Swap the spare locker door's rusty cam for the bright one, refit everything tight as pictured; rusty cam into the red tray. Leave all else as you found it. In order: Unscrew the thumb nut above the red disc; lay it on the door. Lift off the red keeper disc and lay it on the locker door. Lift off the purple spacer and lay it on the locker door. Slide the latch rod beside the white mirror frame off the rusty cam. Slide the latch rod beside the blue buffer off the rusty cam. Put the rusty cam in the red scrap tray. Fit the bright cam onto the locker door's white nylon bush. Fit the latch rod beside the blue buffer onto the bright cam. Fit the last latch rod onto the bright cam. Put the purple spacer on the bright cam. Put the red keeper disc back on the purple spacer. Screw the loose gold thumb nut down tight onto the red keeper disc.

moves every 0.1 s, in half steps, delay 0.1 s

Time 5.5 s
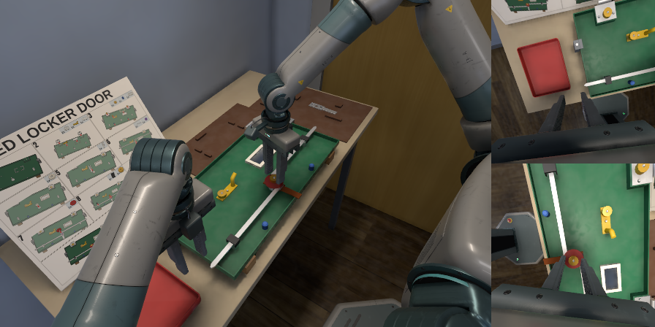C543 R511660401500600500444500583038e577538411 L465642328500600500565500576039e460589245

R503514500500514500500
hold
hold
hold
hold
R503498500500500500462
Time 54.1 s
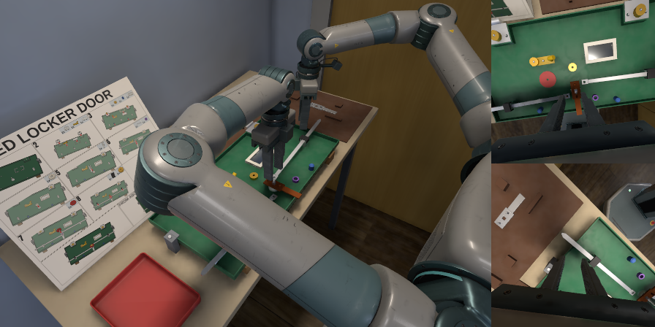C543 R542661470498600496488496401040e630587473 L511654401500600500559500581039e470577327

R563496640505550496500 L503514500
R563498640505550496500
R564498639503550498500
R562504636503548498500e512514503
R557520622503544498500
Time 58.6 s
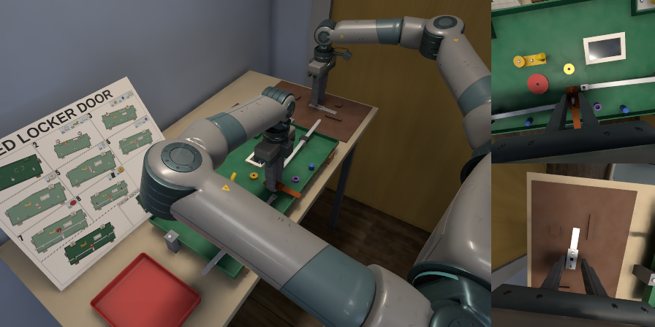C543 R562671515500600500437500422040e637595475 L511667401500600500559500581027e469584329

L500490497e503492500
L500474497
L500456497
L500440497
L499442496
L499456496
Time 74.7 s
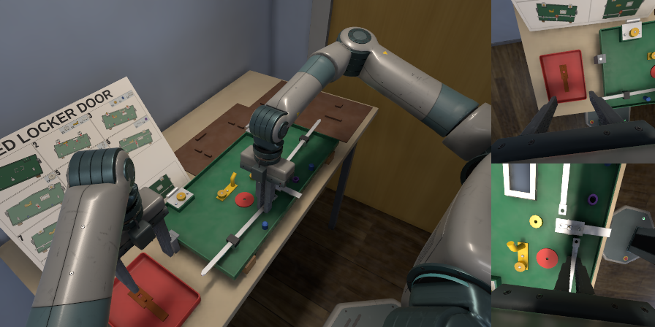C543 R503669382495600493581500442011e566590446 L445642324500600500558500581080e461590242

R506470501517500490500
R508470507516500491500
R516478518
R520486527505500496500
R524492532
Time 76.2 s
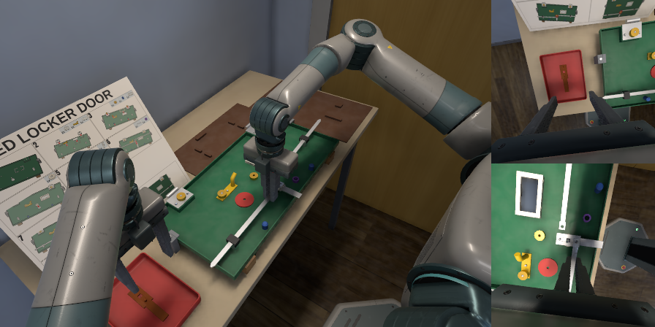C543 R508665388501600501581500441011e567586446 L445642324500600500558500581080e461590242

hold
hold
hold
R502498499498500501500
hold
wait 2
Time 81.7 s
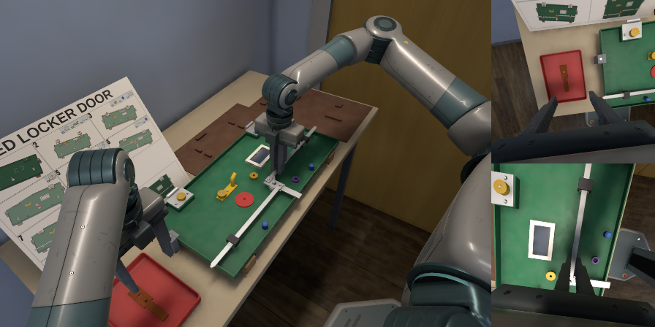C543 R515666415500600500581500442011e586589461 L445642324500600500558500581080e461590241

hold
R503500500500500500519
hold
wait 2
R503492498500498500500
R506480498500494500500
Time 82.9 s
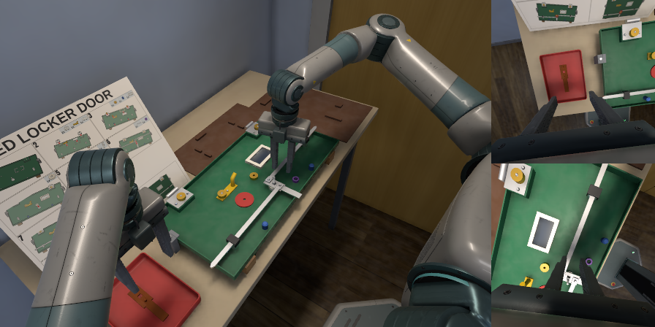C543 R520662412500600500597500474034e589588462 L445642324500600500558500581080e461590241

R554496472499388498500e518514514
R546498478499410498500e513514510
R531500484500438500500
R518506491500466500500
R509510496
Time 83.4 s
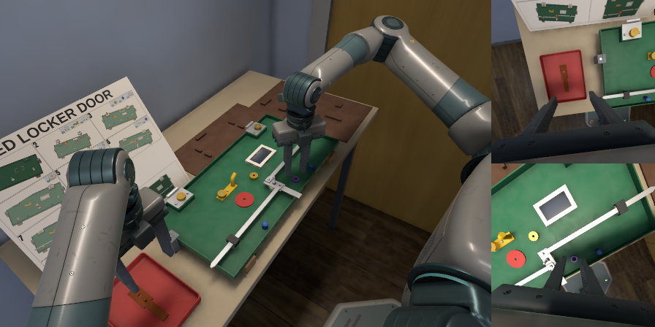C543 R527662408500600500596500529034e591590464 L445642324500600500558500581080e461590241

R504510499
hold
hold
hold
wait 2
R504500499500494500500
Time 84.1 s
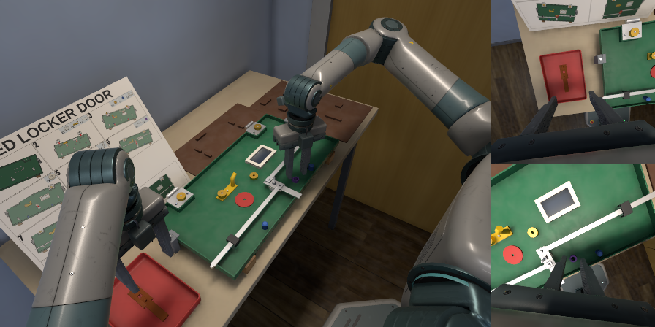C543 R527664408500600500595500533034e591591464 L445642324500600500558500581080e461590242

R504500499500488500500
R504504499500484500500
R503510500500486500500
R503518500
R503524500
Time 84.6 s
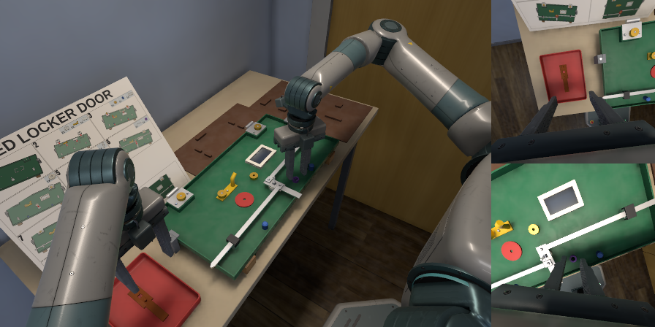C543 R528665408500600500592500540034e591593464 L445642324500600500558500581080e461590242

R503524500
R503520500
hold
R503506500
hold
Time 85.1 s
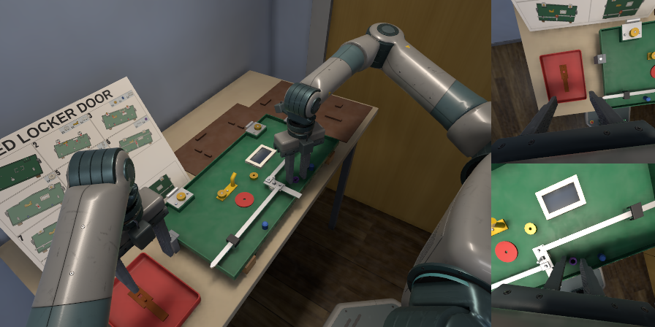C543 R528669408500600500591500540034e590595465 L445642324500600500558500581080e461590242

hold
hold
R503498500500500500466
hold
hold
hold
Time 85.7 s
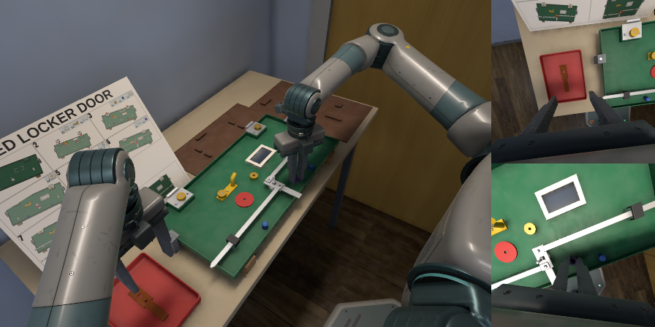C543 R528669408501600500591500540017e590595465 L445642324500600500558500581080e461590242

R502496499
R502484499
R499468498498498501500
R488444494498490501500
R473428488500480500500
R446426478500466500500e454462465
R424438469500454500500
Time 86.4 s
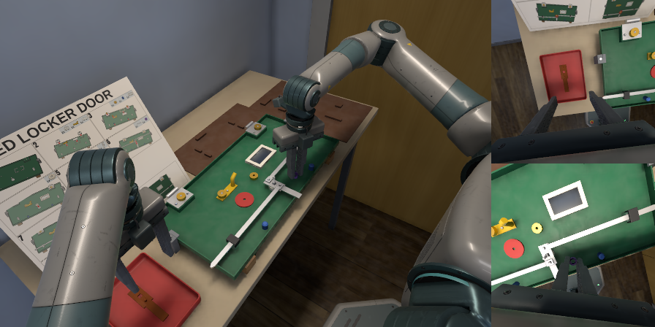C543 R525661407500600499589500546017e588590462 L445642324500600500558500581080e461590241

R422458469500452500500
R431478472501458502500
R456492481501472502500
R477500490501484502500
R492506496
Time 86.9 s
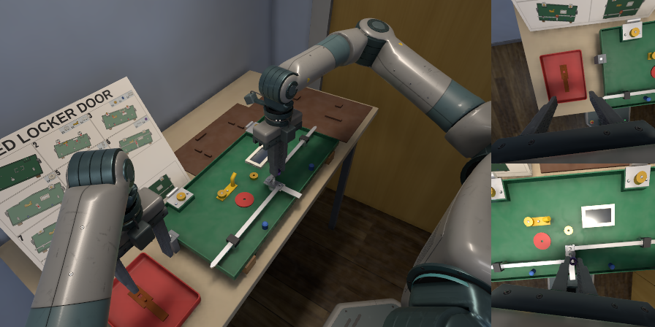C543 R512655402501600500573499568017e577589455 L445642324500600500558500581080e461590242

R499510498
hold
hold
R503502500
R503500500
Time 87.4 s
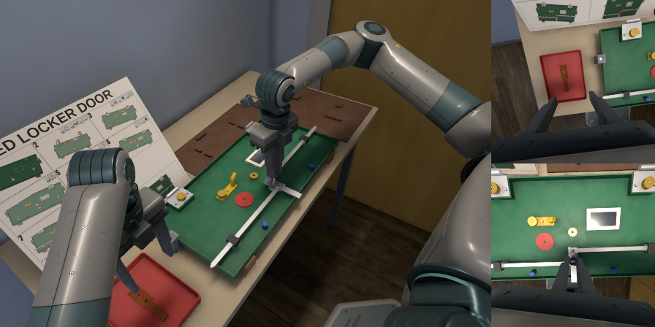C543 R511656402501600500572500569017e577590455 L445642324500600500559500581080e461590242

hold
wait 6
R504510499
R504520499498500501500
R504528499
R503528500
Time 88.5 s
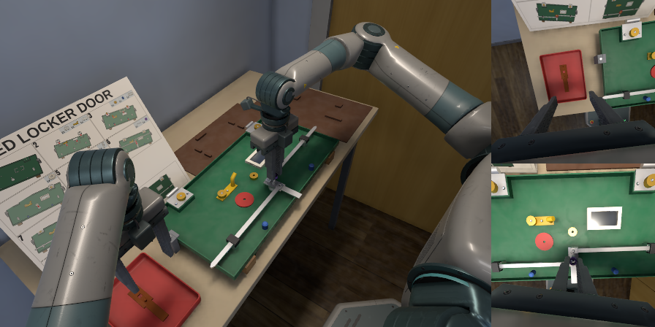C543 R511658401501600500572500569017e577591455 L445642324500600500558500581080e461590242

R503524500
R503518500
R503512500
R503510500
R503510500
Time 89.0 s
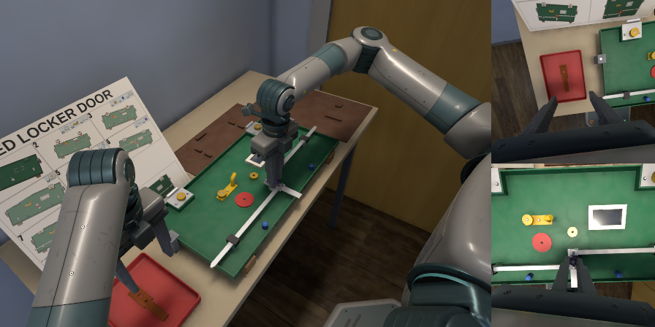C543 R511663401500600499572500569017e576594456 L445642324500600500559500581080e461590242

R503512500
hold
hold
hold
hold
R503498500501500502510
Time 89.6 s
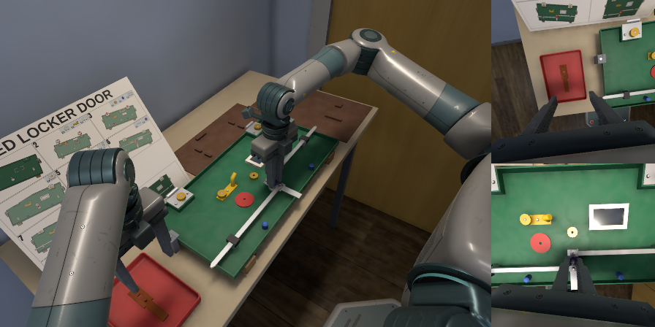C543 R511664402500600499572500569017e576595456 L445642324500600500558500581080e461590242

R503498500501500502509
hold
hold
R502496499
R502482499
R502464499500498500500
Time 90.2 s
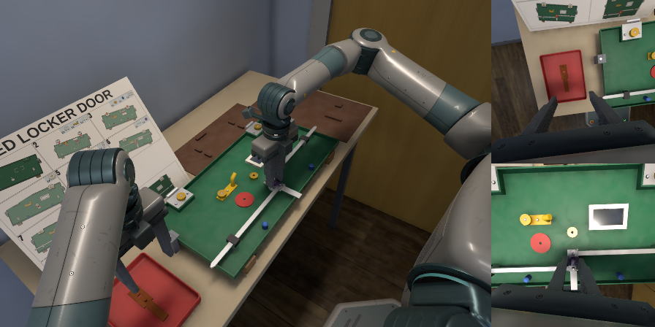C543 R511664402500600500572500569026e576595456 L445642324500600500558500581080e461590242

R492454496500494500500
R479456488500488500540
R447470472500474500540e453486460
R418484457500462500530
R402504449500454500500
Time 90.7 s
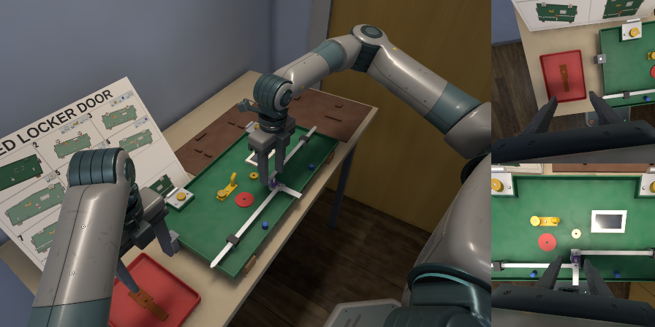C543 R506657399500600500566500575068e571591451 L445642324500600500558500581080e461590242

R403522450500454500500
R426540461500464500500
R451548474500476503500
R476544488500486503500
R491534494
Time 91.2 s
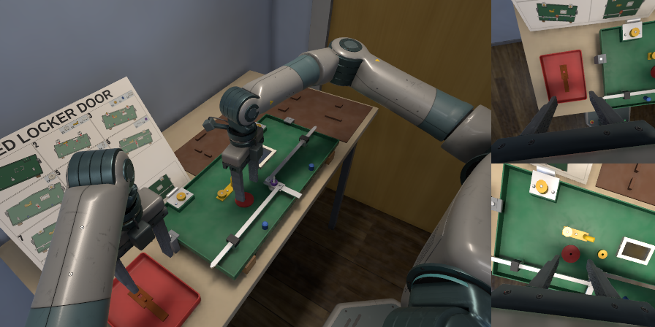C543 R490663391501600500545500589068e559597442 L445642324500600500559500581080e461590242

R497520500
hold
hold
hold
hold
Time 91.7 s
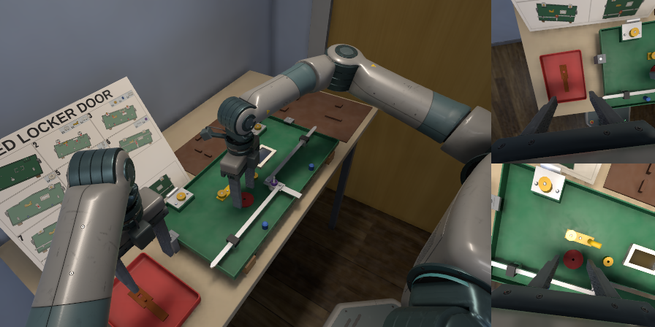C543 R489666391500600500543500590068e558599442 L445642324500600500559500581080e461590242

R503508500
R504516499
R504522499
R503520500
hold
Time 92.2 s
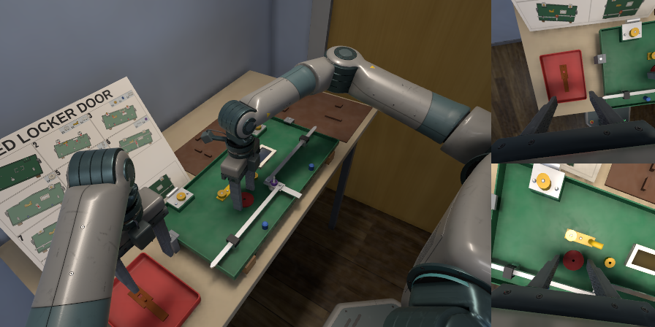C543 R489670391500600499544500590068e558600442 L445642324500600500558500581080e461590242

R503506500
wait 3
R503498500500500500460
R503498500500500500460
R503498500500500500460
hold
hold
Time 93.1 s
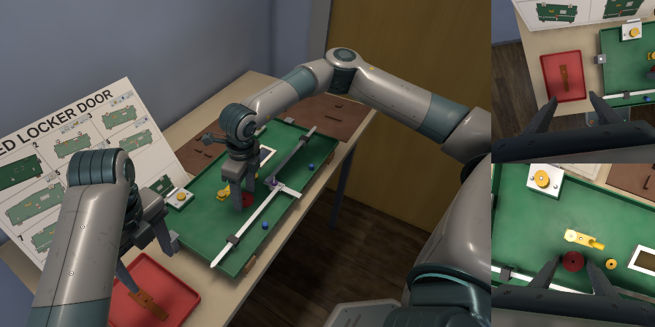C543 R490671391500600500544500590068e558601442 L445642324500600500558500581080e461590242

hold
R503498500501500502460
R503498500501500502490
R503494500500500500490
R503480500500500500490
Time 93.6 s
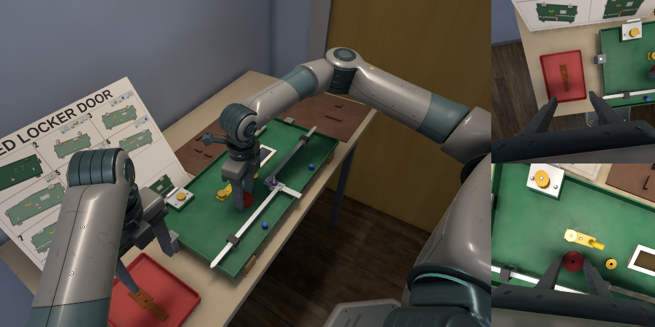C543 R490671391500600500544500590052e558601442 L445642324500600500558500581080e461590242

R507460502500498500500
R523436510500490500500
R546420521500480500500
R578426537500466500500
R602444549500456500500e581472564
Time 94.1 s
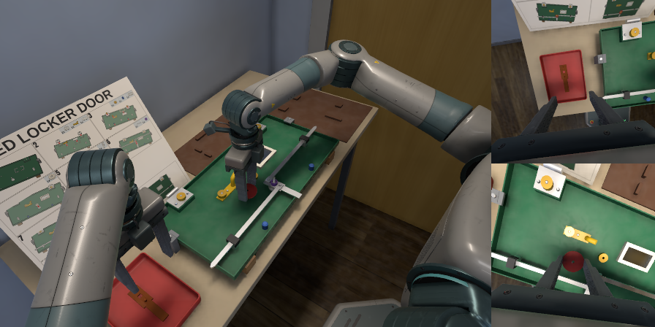C543 R495660393500600500536500593052e563595445 L445642323500600500559500581080e461590242

R604466549499454498500
R592484543499460498500
R564494529500472497500
R538500517500482497500
R519506508
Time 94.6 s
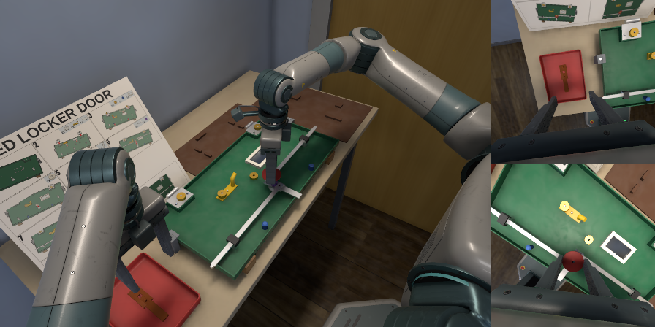C543 R510656401500600500512500599052e576594456 L445642324500600500558500581080e461590242

R510510503
R506510501
hold
hold
hold
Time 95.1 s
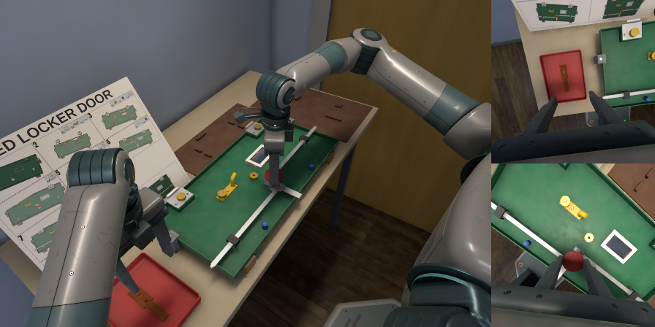C543 R511657401501600500510500599052e576595456 L445642324500600500558500581080e461590242

hold
R503506500
R503514500
R503522500
R503526500500500503500
R503526500
R503522500
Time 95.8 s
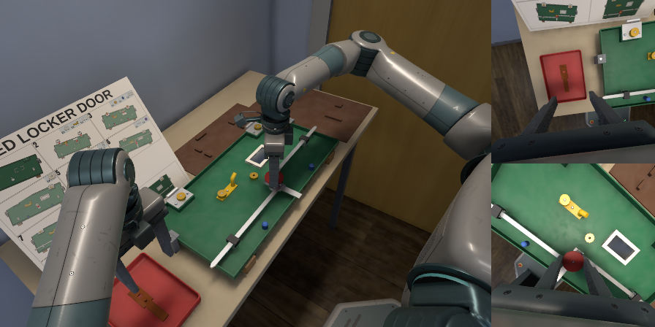C543 R511661401500600500510500599052e576597457 L445642324500600500558500581080e461590242

R503514500
hold
hold
hold
hold
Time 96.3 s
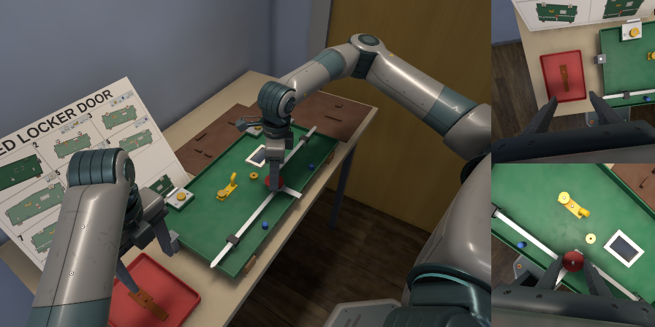C543 R511664402499600500510500599052e576599457 L445642324500600500559500581080e461590242

R503500500500500500516
hold
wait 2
R498492504500498500500
R487482510500496500500
R470476523500490500471
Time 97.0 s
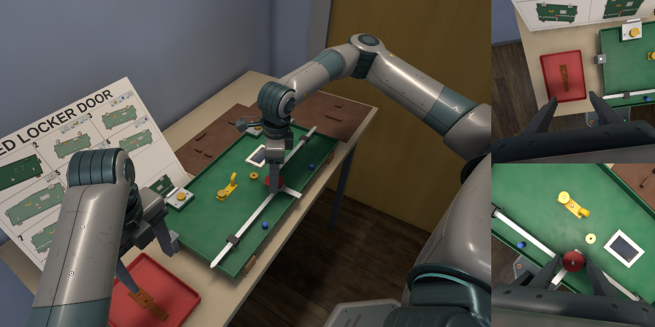C543 R511663402500600500510500600068e576598457 L445642324500600500558500581080e461590242

R449480538500482500500
R438486547500478500500
R434494549500478500500e474504482
R447500542501482502500
R464510529501486502500
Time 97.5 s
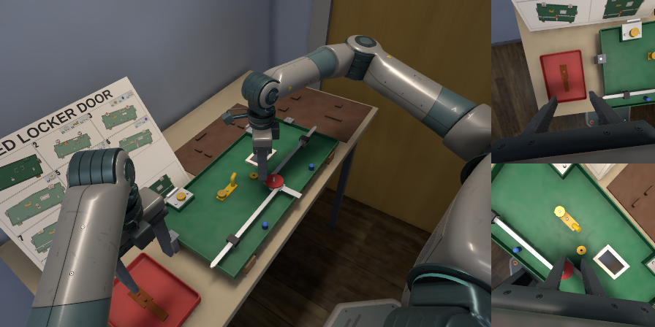C543 R501661408500600499499501600039e573599455 L445642324500600500558500581080e461590242

R480516517
R493518508
R498514504
hold
hold
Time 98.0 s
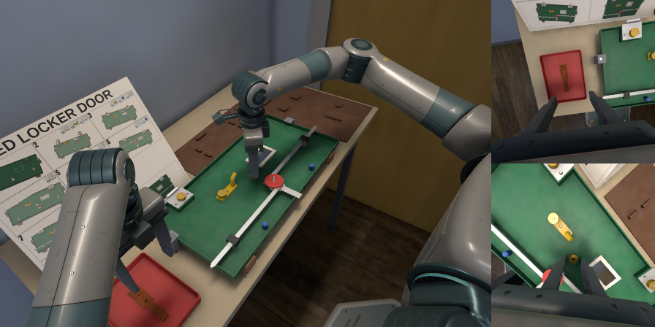C543 R497663412500600499493501600039e571600454 L445642324500600500559500581080e461590242

hold
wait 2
R503508500
R503516500
R504526499
R504528499
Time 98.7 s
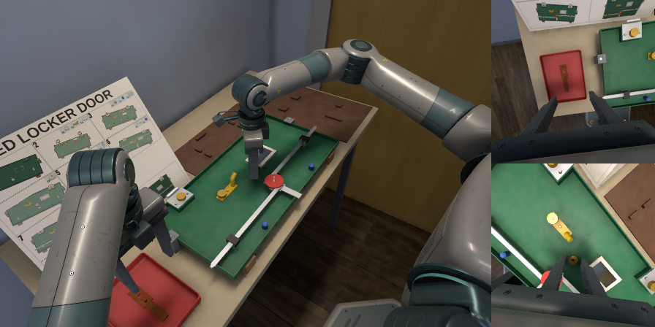C543 R496665412500600500493500600039e571602454 L445642324500600500558500581080e461590241

R504526499
R503520500
R503512500
hold
hold
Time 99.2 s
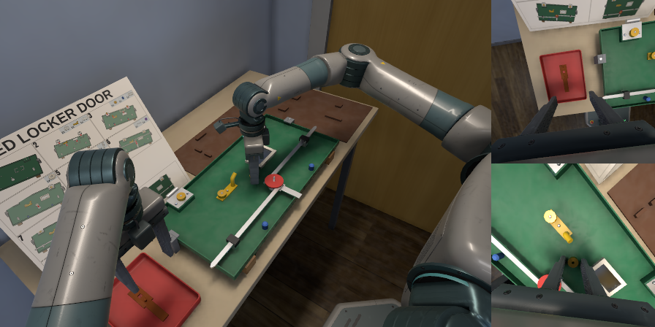C543 R497670412500600500493500600039e571604455 L445642324500600500558500581080e461590241

hold
hold
R503498500500500500462
hold
hold
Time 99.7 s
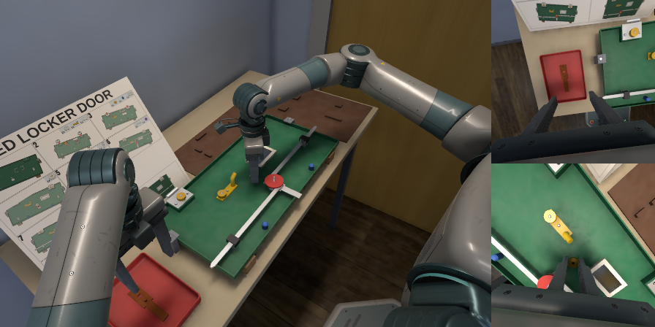C543 R497670412500600500493500600025e571604455 L445642324500600500558500581080e461590241

hold
R503490500
R503476500
R509454496500492500500
R522432486500480500500
R541424472500460500500
R564430455500440500500
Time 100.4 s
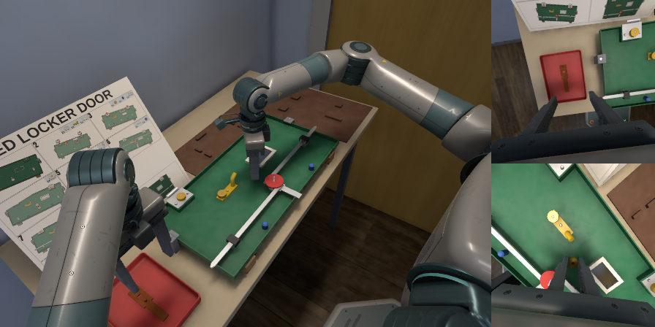C543 R497665412500600500490500599025e571601454 L445642324500600500558500581080e461590241

R572448449500430500500
R570470450500432500500
R554486462499448498500
R535496476499466498500
R519504488e500500500
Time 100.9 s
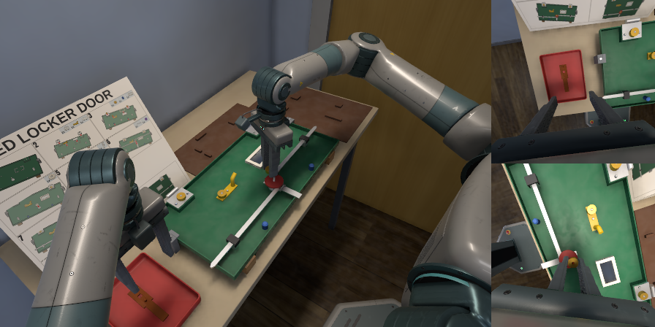C543 R510655402499600500449500586025e575597456 L445642324500600500558500581080e461590242

R509510496
R506510498
R504506499
hold
hold
